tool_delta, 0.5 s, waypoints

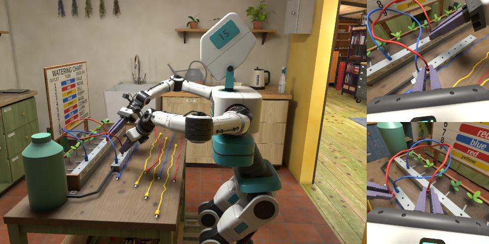R -356 450 1336, -59 63 -50, -60 6 80, 12. L -265 478 1232, -58 70 41, 55 -5 84, 12. Base. Camera 570, 0 27 96, 100 -1 0

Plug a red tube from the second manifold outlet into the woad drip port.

R529501535496501495488 L510499523504503504489 B500500500
